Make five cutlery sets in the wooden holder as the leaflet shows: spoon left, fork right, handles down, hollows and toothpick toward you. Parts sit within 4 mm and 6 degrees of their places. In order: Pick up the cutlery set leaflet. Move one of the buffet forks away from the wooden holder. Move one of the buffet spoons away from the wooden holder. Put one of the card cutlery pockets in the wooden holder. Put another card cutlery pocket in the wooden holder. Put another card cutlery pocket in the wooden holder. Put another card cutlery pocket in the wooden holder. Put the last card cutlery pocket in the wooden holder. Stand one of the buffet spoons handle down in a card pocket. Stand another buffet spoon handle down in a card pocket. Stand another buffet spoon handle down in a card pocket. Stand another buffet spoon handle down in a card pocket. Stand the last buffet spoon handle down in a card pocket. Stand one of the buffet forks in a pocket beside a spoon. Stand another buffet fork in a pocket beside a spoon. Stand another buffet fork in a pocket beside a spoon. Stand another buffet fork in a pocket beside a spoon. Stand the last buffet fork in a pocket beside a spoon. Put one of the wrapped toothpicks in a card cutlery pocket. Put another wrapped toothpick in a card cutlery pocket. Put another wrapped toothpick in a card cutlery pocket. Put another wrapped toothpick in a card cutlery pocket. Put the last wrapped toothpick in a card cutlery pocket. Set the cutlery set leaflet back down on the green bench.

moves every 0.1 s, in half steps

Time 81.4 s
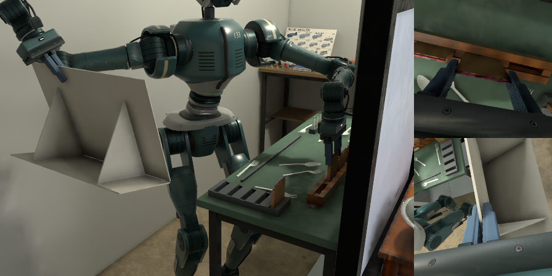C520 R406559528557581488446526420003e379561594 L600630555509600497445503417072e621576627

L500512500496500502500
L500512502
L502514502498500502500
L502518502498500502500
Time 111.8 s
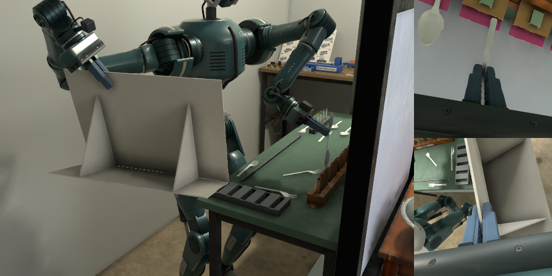C520 R440559508558581503469526409003e398562565 L597611565576543452551507586007e598534620

L513504485510514493500e517508511
L509502490506508496500
L504500496
hold
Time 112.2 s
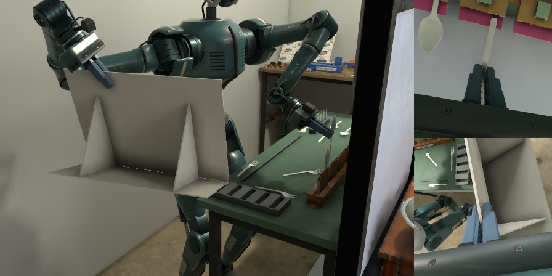C520 R441559508559581503469526409003e398562565 L599612562574543449557501582007e600535622

hold
L508504496e508508504
L515506491e514516507
L517508489e518520509
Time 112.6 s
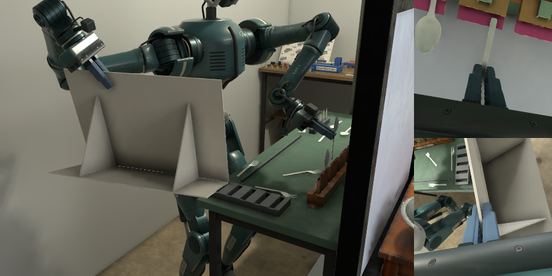C520 R441559508559581503469526409003e398562565 L601613561574543449556501583007e601536622

L517510491e514520507
L510516495e512524505
L504522498e514534505
L500534500e516546505
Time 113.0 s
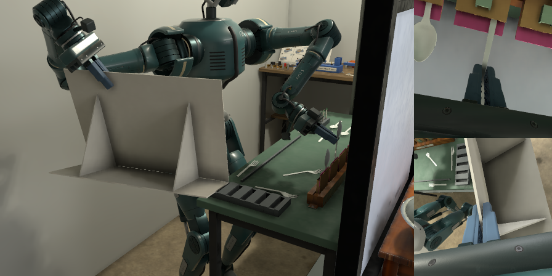C520 R440559508559581503469526409003e398562565 L603617560574543449556501583007e604542624

L498548502e512558503
L496556502e512572505
L498556502e511576511
L500546500e506558508
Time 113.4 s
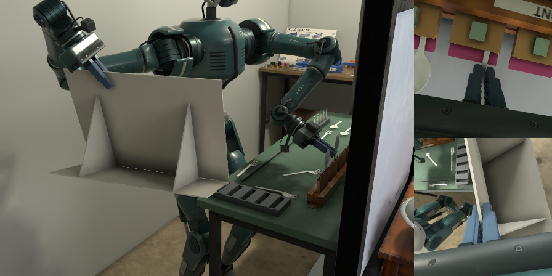C520 R441559508558581503469526409003e398562565 L603628560575543449556500583007e606557625

L500534500e504542508
L496518500
L498506502
hold
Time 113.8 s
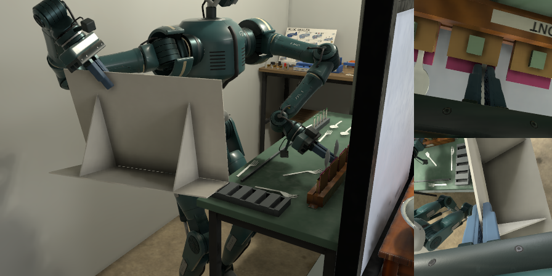C520 R441559508559581503469526409003e398561565 L603632560574543449556501583007e607563626

hold
hold
L500500500500500500510
L500500500500500500507
hold
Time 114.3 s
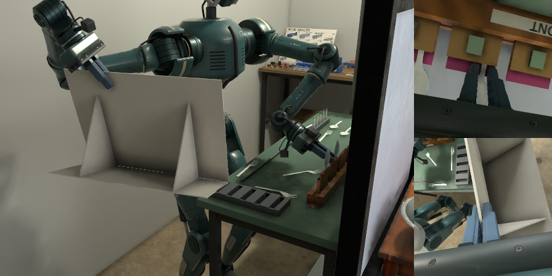C520 R441559508558581503469526409003e398561565 L603632560574543449556501583013e607562626

hold
L496496504
L483488513
L476482529500500502500
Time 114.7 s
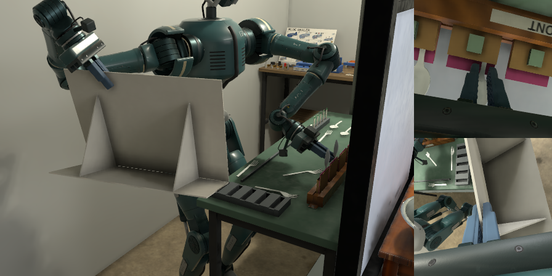C520 R441559508558581503469526409003e398561565 L601631561574543449556501583014e607562626

L489484555500496504500
L506490576500490506500
L519496581497480510500
L527500580497470514519
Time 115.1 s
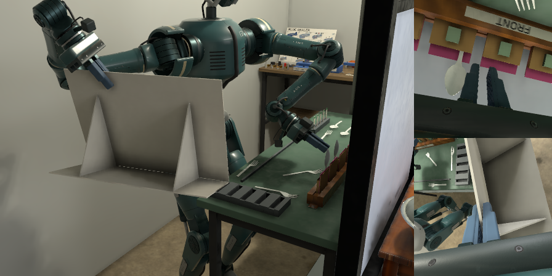C520 R441559508559581503469526409003e398561565 L601628576576546454550504587014e612561632

L531502582497466516500
L533504584497466518500
L537504590497466518500e534496562
L543504595497468516500
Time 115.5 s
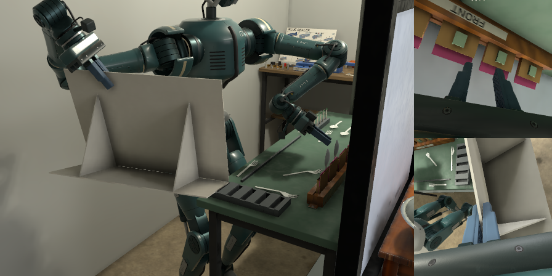C520 R441559508559581503469526409003e398561565 L608629594578556472526511596033e620562644

L545506597497468516500
L546508601497468516500
L546508603497468516500
L546508601497468516500
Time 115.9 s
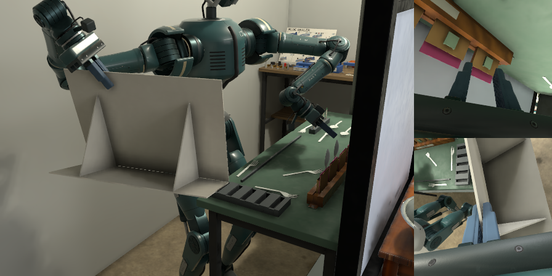C520 R441559508559581503469526409003e398561565 L618630616575565489501516599033e627560665

L546508599497468516500
L548508599499470516500
L548510597499470516500
L547512597497468516500
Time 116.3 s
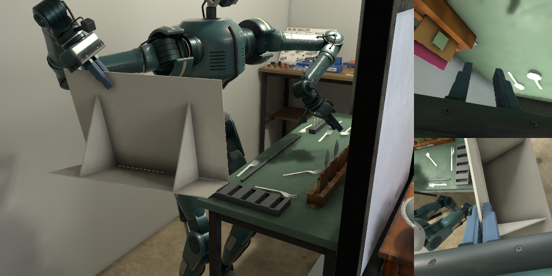C520 R441559508559581503469526409003e398561565 L629632637567574504476516596033e627558691

L547512597497468516500
L547512595497468518500
L547512591497468518500
L545512587497468516500
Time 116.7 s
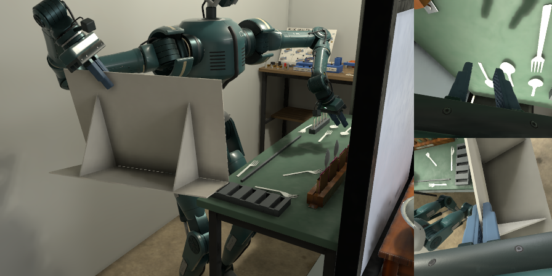C520 R440559508559581503469526409003e398561565 L639635658554582517452514587033e620557714

L539514580497468516500
L538514574497466516500
L534514566497466516500
L529516556497468516500
